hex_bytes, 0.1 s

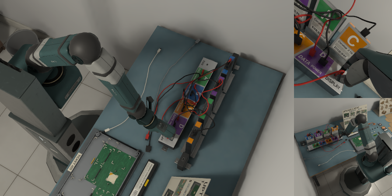R -9 1375 499, 5 100 0, 88 -5 -47, 0, tips 15 36 124, 16 54 125, 6 45 63. Base. Camera 1431, -7 89 45, 100 7 0

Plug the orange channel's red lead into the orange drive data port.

8008027F2800800800FF0800800800800800800800800800800800800
